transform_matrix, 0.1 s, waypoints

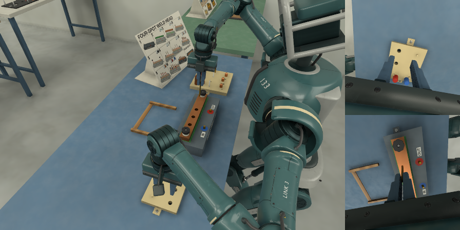R 356 -73 184, -1 -1 -100, -100 0 1, 5. L 329 402 121, 0 1 -100, 100 1 0, 35. Base. Camera 184 723 736, 26 -69 -68, -94 -35 -1
right matrix: 0.001 -1.000 -0.007 0.356 -1.000 -0.001 -0.006 -0.073 0.006 0.007 -1.000 0.184; gripper: 0.005
left matrix: -0.006 1.000 -0.003 0.329 1.000 0.006 0.012 0.402 0.012 -0.003 -1.000 0.121; gripper: 0.035
base: 0.000 0.000 0.000

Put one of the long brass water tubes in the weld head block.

right matrix: -0.003 -1.000 -0.007 0.357 -1.000 0.003 -0.004 0.031 0.004 0.007 -1.000 0.183; gripper: 0.000
left matrix: -0.004 1.000 -0.002 0.329 1.000 0.004 0.007 0.401 0.007 -0.002 -1.000 0.121
